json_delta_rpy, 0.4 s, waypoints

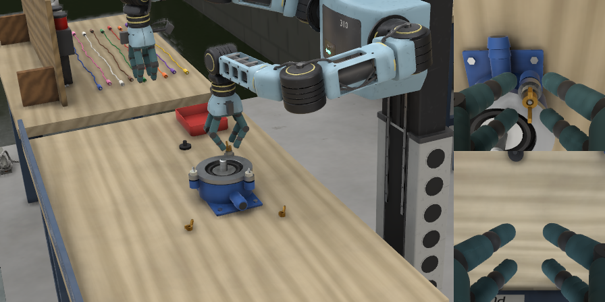R 568 -251 252, 0 0 -100, 0 100 0, 22, tips 19 -19 131, 19 19 131, -19 19 131, -19 -19 131. L 422 -43 106, 0 0 -100, -100 3 0, 20, tips 19 18 131, 19 -18 131, -19 -18 131, -19 18 131. Base. Camera 1001 1622 907, -30 -86 -42, -93 35 -6

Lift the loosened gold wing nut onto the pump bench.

{"right": {"position": {"x": 0.1, "y": -0.1, "z": -0.1}, "rotation": {"roll": -0.1, "pitch": 0.0, "yaw": 0.0}, "thumb": {"thumb_x": 0.0, "thumb_y": 0.1, "thumb_z": 0.0}, "index": {"index_x": 0.0, "index_y": -0.3, "index_z": 0.4}, "middle": {"middle_x": 0.0, "middle_y": -0.3, "middle_z": 0.4}, "ring": {"ring_x": 0.0, "ring_y": 0.3, "ring_z": 0.4}}, "left": {"position": {"x": 0.4, "y": 0.8, "z": -0.6}, "rotation": {"roll": 0.0, "pitch": 0.0, "yaw": 0.1}, "grip": 0.09, "thumb": {"thumb_x": 0.0, "thumb_y": -5.8, "thumb_z": 0.0}, "index": {"index_x": 0.0, "index_y": 5.5, "index_z": 0.0}, "middle": {"middle_x": 0.0, "middle_y": 5.2, "middle_z": 0.0}, "ring": {"ring_x": 0.0, "ring_y": -7.0, "ring_z": 0.0}}, "base": {"forward": 0.0, "left": 0.1, "turn_left": 0.0}}
